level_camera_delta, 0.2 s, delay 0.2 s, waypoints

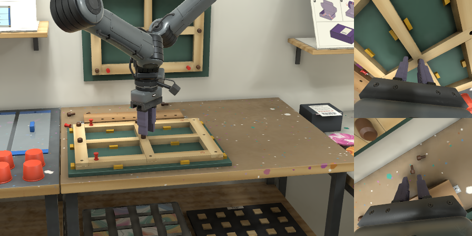R -78 559 1789, 6 90 43, 99 0 -15, 23. L -81 556 1474, 0 100 -2, -52 -2 -85, 27. Base. Camera 608, 1 33 94, 100 -2 0

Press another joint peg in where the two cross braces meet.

R503516515500501500500 L500488498501500499499 B500500500
